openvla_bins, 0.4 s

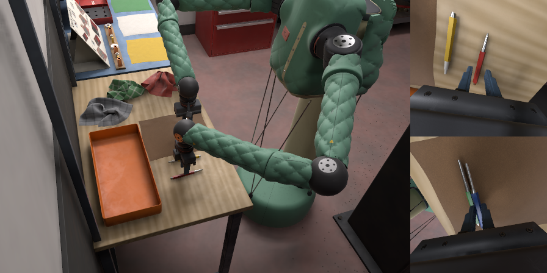R -81 -57 1615, -6 69 72, -95 19 -25, 14. L -81 126 1425, -6 69 72, 38 68 -63, 28. Base. Camera 2011, 5 -69 -72

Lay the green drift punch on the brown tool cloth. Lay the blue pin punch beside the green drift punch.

127 133 132 127 129 127 23 127 140 141 128 128 128 65 128 128 128
